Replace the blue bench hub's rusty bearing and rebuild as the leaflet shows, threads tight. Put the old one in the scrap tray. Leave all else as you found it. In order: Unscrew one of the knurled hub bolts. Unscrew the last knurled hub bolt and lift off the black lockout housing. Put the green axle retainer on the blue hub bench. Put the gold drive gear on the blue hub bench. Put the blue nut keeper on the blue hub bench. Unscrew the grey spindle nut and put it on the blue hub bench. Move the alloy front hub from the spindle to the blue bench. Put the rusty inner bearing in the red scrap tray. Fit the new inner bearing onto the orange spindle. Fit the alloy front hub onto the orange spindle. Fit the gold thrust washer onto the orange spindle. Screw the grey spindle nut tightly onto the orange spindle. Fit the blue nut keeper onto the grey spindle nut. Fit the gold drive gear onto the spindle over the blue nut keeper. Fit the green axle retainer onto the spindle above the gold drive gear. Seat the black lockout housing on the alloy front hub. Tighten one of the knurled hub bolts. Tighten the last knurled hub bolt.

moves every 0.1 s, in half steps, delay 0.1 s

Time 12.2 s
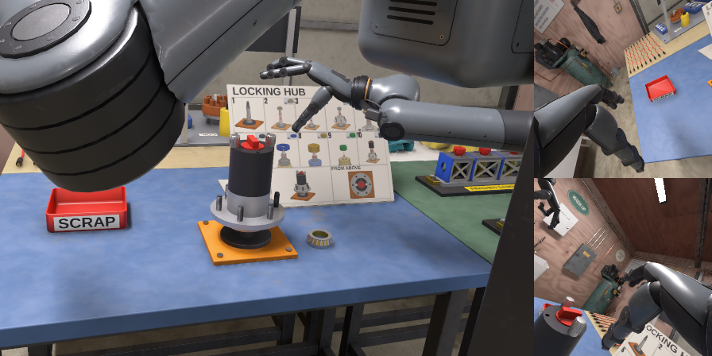C520 R516556498421560516446421529096t517487622i529606623m506607625r482607621e645541446 L425533418500600500556500417096t517513622i529394623m506393625r487460567e480517325

R543564484401524521500
R538556482411522522500
R537550484421520520500
R534544484432518519500
R528536485445518516500
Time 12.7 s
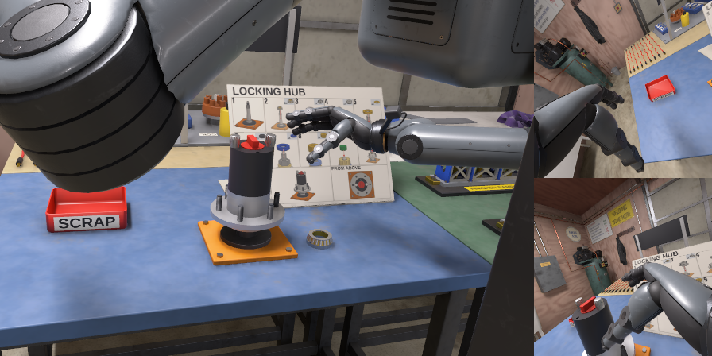C520 R527571492410541486471469591096t517487622i529606623m506607625r482607621e647540428 L425533418500600500556500417096t517513622i529394623m506393625r487460567e480517325

R523528488454516514500
R516520490465510510500
R511514493478506505500
R507506498490504502500
R503502500
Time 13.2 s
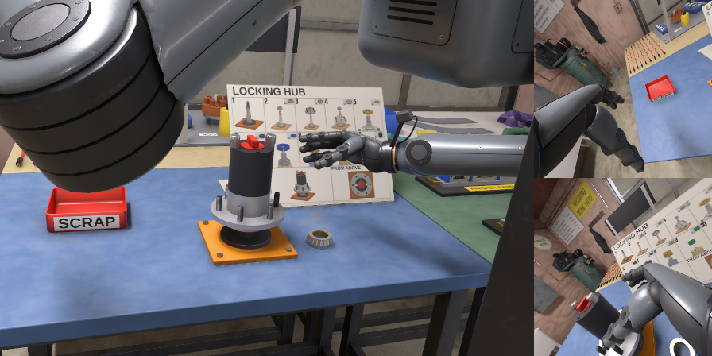C520 R532577489405526484483500599096t517487622i529606623m506607625r482607621e647539420 L425533418500600500556500417096t517513622i529394623m506393625r487460567e480517325

R500500500500500500500
hold
hold
L506502505t500496501i500503501m500504500
L515504513t500491502i499509501m500509500
L528506526t500489501i499511501m500512500
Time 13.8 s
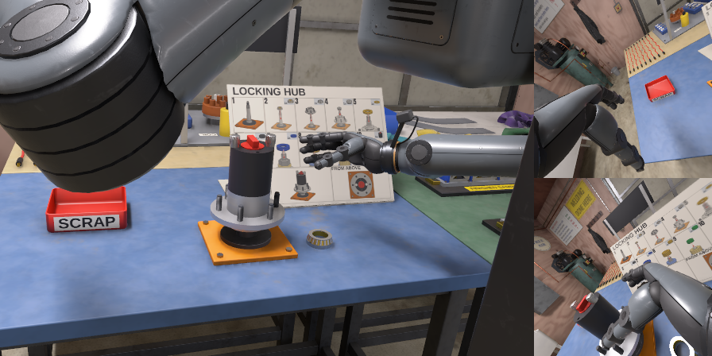C520 R532577489405526484484500599096t517487622i529606623m506607625r482607621e647539419 L426533419500600500556500417096t517511622i529396624m506395625r487460567e480517325

L540510539t500488501i499512500m500512500
L556516552t500488500i499511500m500512500
L566518561t500488500i499512500m500512500
L570518566t500488500i499512500m500512500
L573520569t500488500i499511500m500512500
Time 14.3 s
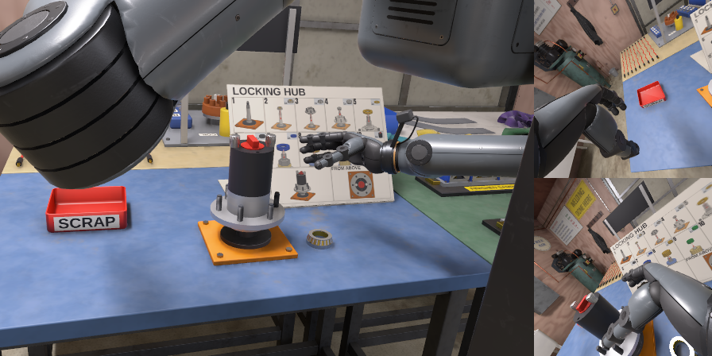C520 R532577489405526484484500599096t517487622i529606623m506607625r482607621e647539419 L440537432500600500556500417062t517493624i527415625m506414625r487460567e477518328

L574522570t500489500i499512500m500512500
L573520569t500491500i499511500m500512500
L573520569t500491500i499505500m500505500
L574522567t500498500i500504500m500505500
L574522567t500497500m500502500
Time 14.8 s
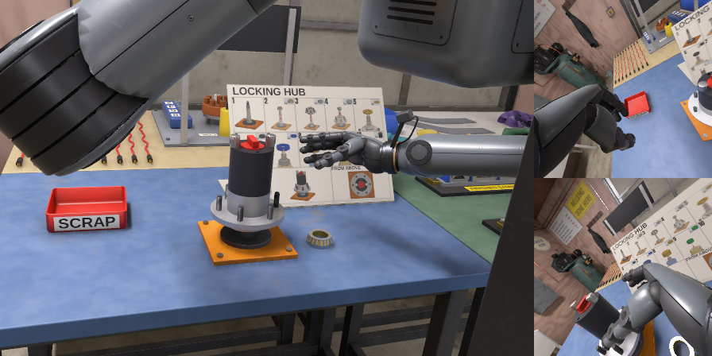C520 R532577489405526484484500599096t517487622i529606623m506607625r482607621e647539419 L460543451500600500557500418032t517478624i526429625m506429625r487460567e469522342

L576520569i500503500
L576520569t500490498i500506499m500505499r500500498
L573520569t500498500i500501500m500501500r500500499
L571520568i500499500
L569520564m500498500r500500501
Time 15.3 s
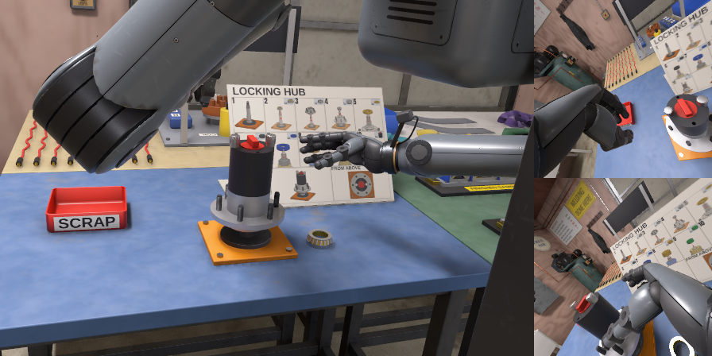C520 R532577490405526484484500599096t517487622i529606623m506607625r482607621e647539419 L481548470500600500556500417023t517473623i525434624m506433624r487460566e469530365

L560516553
L546512541m500499500
L529508527
L517504517
L509502508
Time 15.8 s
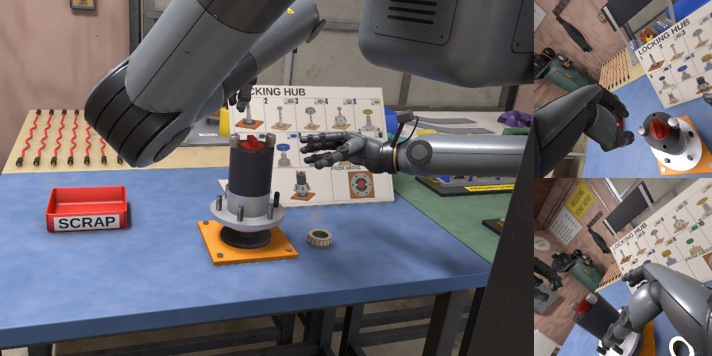C520 R532577490405526484484500599096t517487622i529606623m506607625r482607621e647539419 L494552482500600500556500417027t517475624i525432625m506432624r487460567e474535382

hold
hold
Le489492501
Le461468503
Le437442510
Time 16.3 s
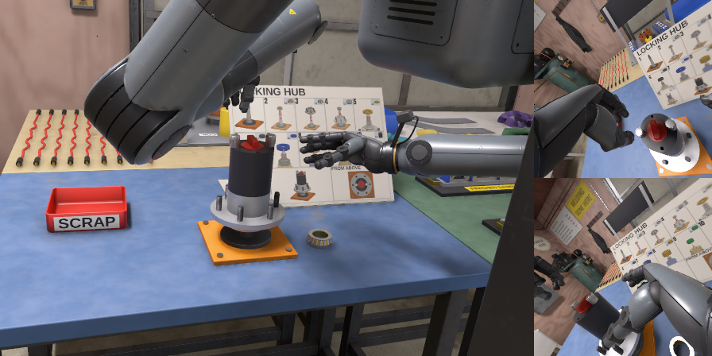C520 R532577490405526484484500599096t517487622i529606623m506607625r482607621e647539419 L494552482500600500556500417027t517475624i525432625m506431624r487460567e473534383

Le432428513
Le436424514
Le443420518
Le452416520
Le459414521
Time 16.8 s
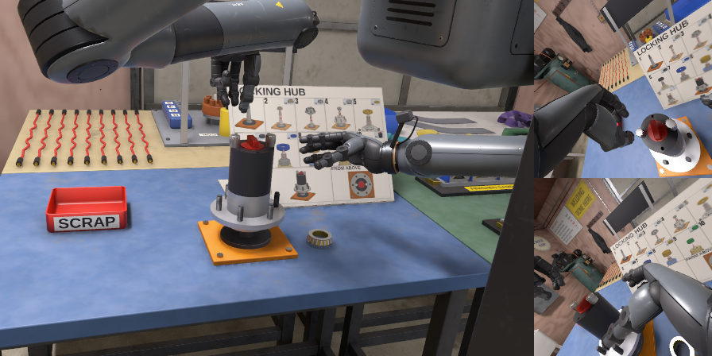C520 R532577489405526484484500599096t517487622i529606623m506607625r482607621e647539419 L494552482500600500556500417027t517475624i525432625m506431624r487460567e457515387

L500498500e467416524
Le474418525
Le481416526
Le487416525
L502498501e492418528
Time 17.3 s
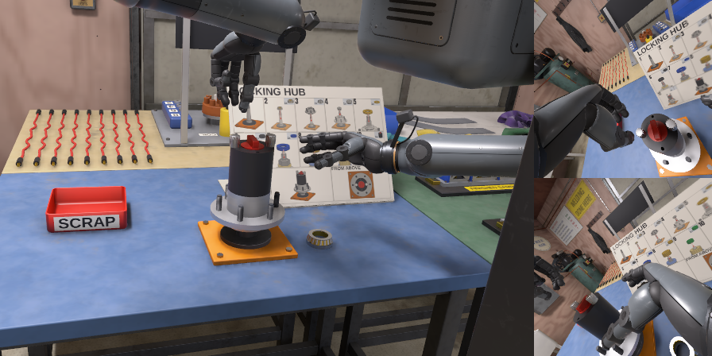C520 R532577490405526484484500599096t517487622i529606623m506607625r482607621e647539419 L494552482500600500556500417027t517475624i525432625m506431624r487460567e448492393

Le500422531
Le502424528
Le510422529
Le516420531
Le520424530
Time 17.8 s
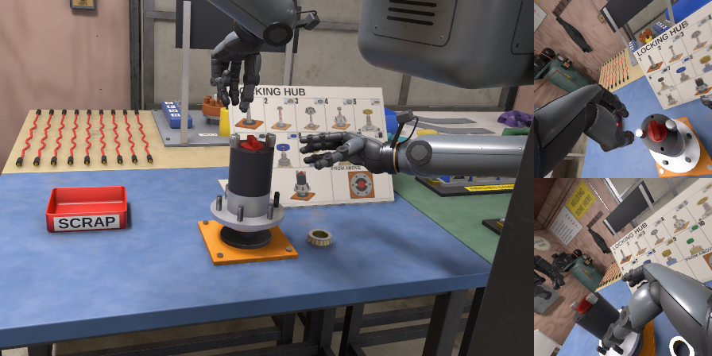C520 R532577490405526484484500599096t517487622i529606623m506607625r482607621e647539419 L494552482500600500556500417027t517475624i525432625m506431624r487460567e448471401

Le525426532
Le523444525
hold
hold
hold
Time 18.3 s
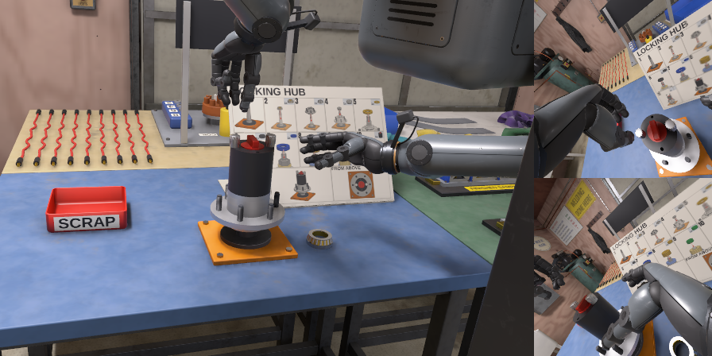C520 R532577490405526484484500599096t517487622i529606623m506607625r482607621e647539419 L494552482500600500556500417027t517475624i525432625m506431624r487460567e453455408

hold
L500500500500522500500
L500500500500548500500e487490466
L498500499500576500500
L498498499500598500500e489480451
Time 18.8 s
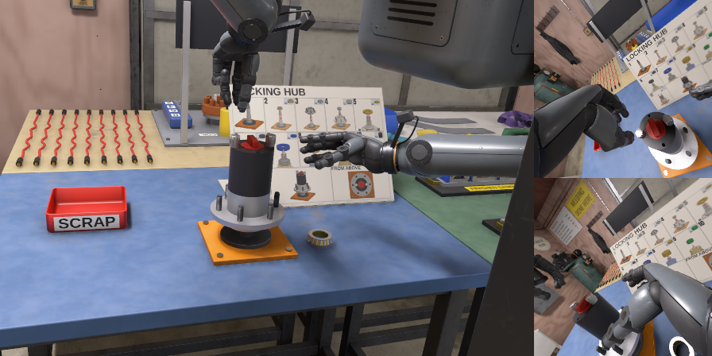C520 R532577490405526484484500599096t517487622i529606623m506607625r482607621e647539419 L494552482500600499534499406027t517475624i525432625m506431624r487460567e452454404

L498500499500606500500
L499498502501608498500
L500498503501610498500
L502498504500610500500e544456566
L503496505500608500500e534490565
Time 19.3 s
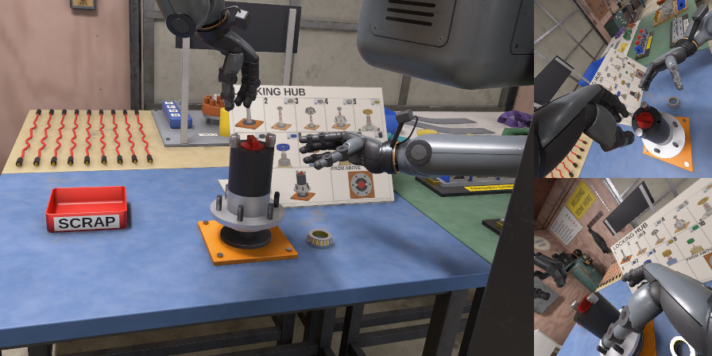C520 R532577489405526484484500599096t517487622i529606623m506607625r482607621e647539419 L494552482500600501438500421027t517475624i525432625m506431624r487460567e454445402

R502500501 L502498501498608499500e516532558
R498500499 L498502499498608499500e504560551
L494502498497608500500e503574547
L496502499499608502500
L500502500499604502500
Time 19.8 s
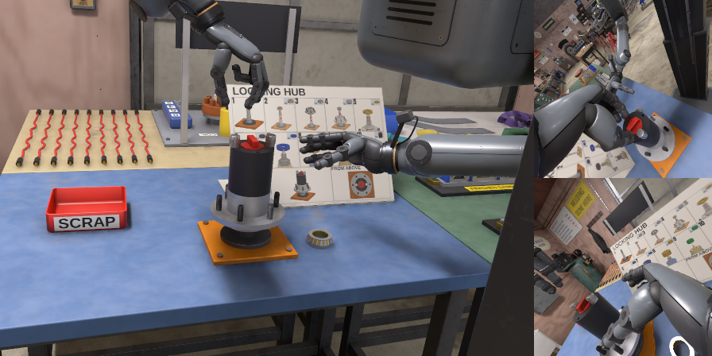C520 R532577489405526484484500599096t517487622i529606623m506607625r482607621e647539419 L494552482500600501401500512027t517475624i525432625m506431624r487460567e458453416

L507500504499586502500
L507498504499562502500
L504498501499532502500
L498500499500510500500
hold
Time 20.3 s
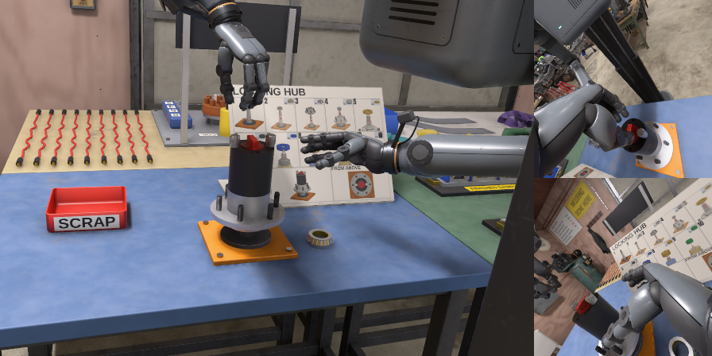C520 R533577490405526484484500599096t517487622i529606623m506607625r482607621e647539419 L494552483500600500424500565027t517475624i525432625m506431624r487460567e467459429

hold
R494502500 L502500501500522500500
R484504500 L504500501500550500500
R470508498 L505500504499578502500
R456512497 L503500503499598502500
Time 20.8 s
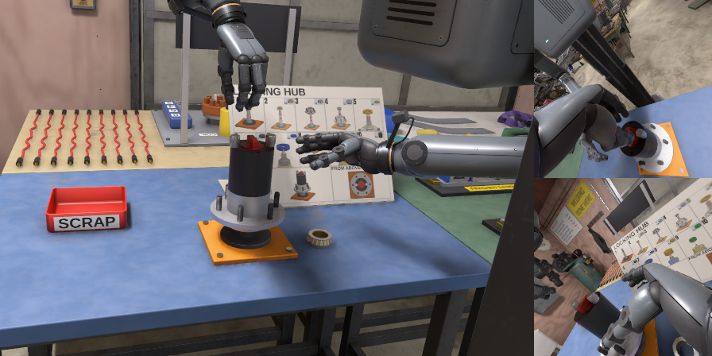C520 R529578489405526484484500599096t517487622i529606623m506607625r482607621e646540419 L494552482500600500443500582027t517475624i525432625m506431624r487460567e470460431

R447514495 L502500501500606500500
R444516492 L500500500500608500500
R450512492 L500498497500610503500e544460516
R457510492 L500498497502610501500
R461510493 L501498498500608500500
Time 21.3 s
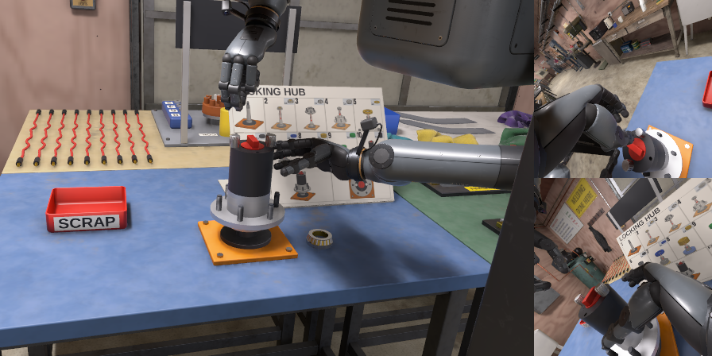C520 R515581488405526484484500599096t517487622i529606623m506607625r482607621e633545417 L494552483500600500541500591027t517475624i525432625m506431624r487460567e482455439

R460512492 L503500500499608502500e524446494
R458512494 L501500498500608503500
R461510493 L500500497502608501500
R471508494 L500500500500608500500
R480504496 L500498500500608500500
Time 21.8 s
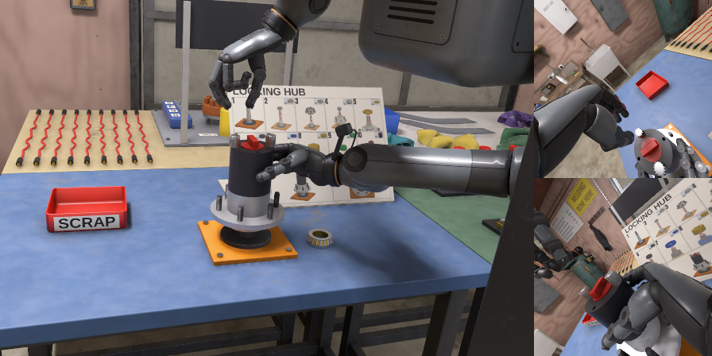C520 R505584486405526484484500599096t517487622i529606623m506607625r482607621e622547417 L494552482500600500599500511027t517475624i525432625m506431624r487460567e487441436

R490502499 L501498498500606500500e491452464
L501498498500602500500
L501500498502584501500
L501500498502560501500
L500500500500532500500
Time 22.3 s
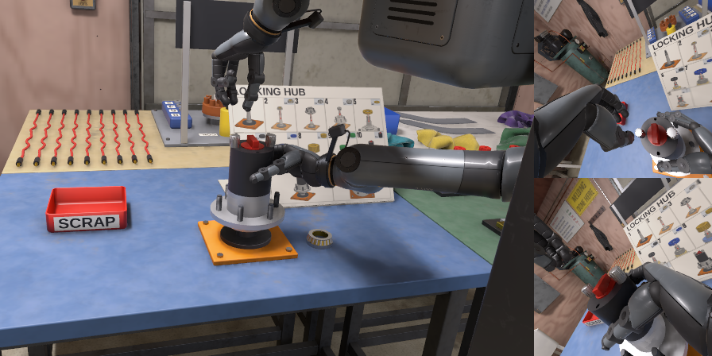C520 R503585486405526484484500599096t517487622i529606623m506607625r482607621e619547416 L495552482500600500569500428027t517475624i525432625m506431624r487460567e484430427

hold
hold
R501500498
hold
hold
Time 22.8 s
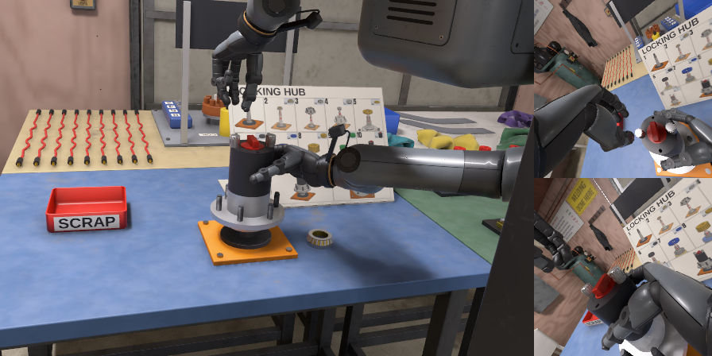C520 R503585486405526484484500599096t517487622i529606623m506607625r482607621e619547416 L494552482500600499563500422027t517475624i525432625m506431624r487460567e482429426

Rt500504501i500496501m500495500r500495500 L498506499t500499500i500501500m500501500
L497516500
Ri500496501m500495500r500495500 L499530502
Rt500506501i499494500m500495500r500495500 L499540502
Rt500508501m500495500r500495500 L500540500
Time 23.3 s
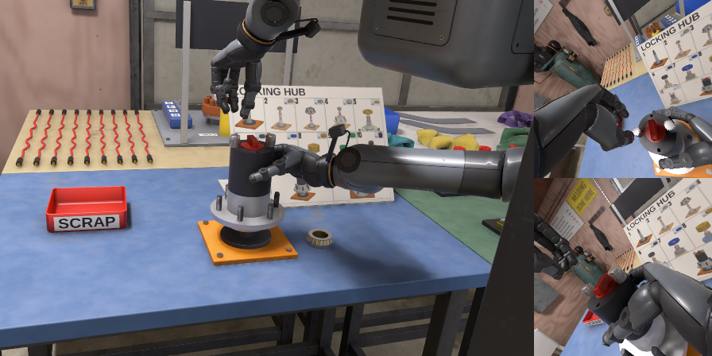C520 R503585486405526484484500599094t517491623i529602625m506602625r483601621e619547416 L494557482500600499563500422025t517474624i525433625m506432624r487460567e482432428

Ri500495500m500495500r500495500 L498536499
R500500500t500505500i500495500m500495500r500495500 L498532499
Rt500499500i499494500m500495500r500495500 L498530499
Ri500499500m500495500r500495500 L500524500
Rt500509501i500496501m500498500r500495500 L502516501
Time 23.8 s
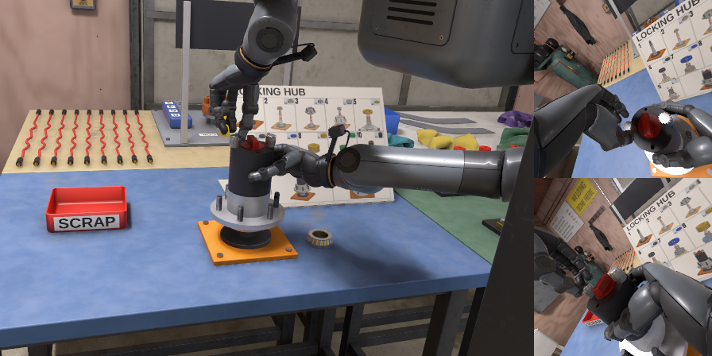C520 R503585486405526484484500599082t517496623i528594624m506595624r483594621e619547416 L494566482500600499563500422025t517474624i525433625m506432624r487460567e481440432

Rt501528500i499488501m500495500r500498500 L503508500
Rt502543497i498479501m500491500r500496500 L501502498
Rt502545496i498477500m500488500r500494500
Rt502543494i498475499m500486499
Rt502542495
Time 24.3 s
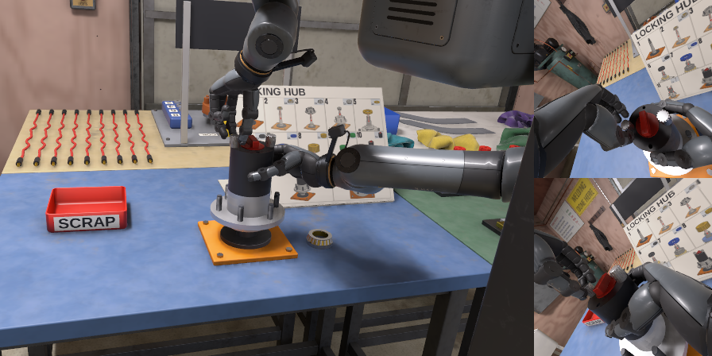C520 R503585485405526484484500599077t517501624i528594625m506595625r483594621e619547416 L494568482500600500563500422025t517474624i525433625m506432624r487460567e481442433

hold
Rt503543495r500493501 L502500501
L502500501
hold
L502500501
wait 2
Lt500494500i500505500m500505500
Lt500490500m500510500
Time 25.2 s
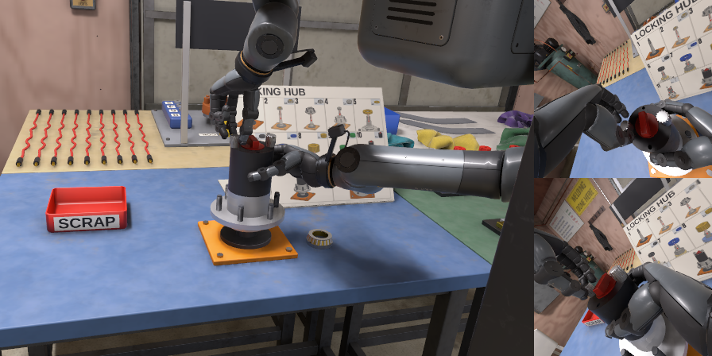C520 R503585486405526485484500599077t517500624i528593625m506595624r483593621e619547416 L494568482500600500563500422025t517474624i525433625m506432624r487460567e481442434

L501500498500498500500t500495500i499505500m500505500
L501498498500496500500t500500499i499506500m500505500
L502500501500494500500t500498499i500503500m500501500e507498504
L502500501500486500500t501484495i500506498m500508497r500500499
L500500500500456500500t503472490i499510495m500512494r500500497
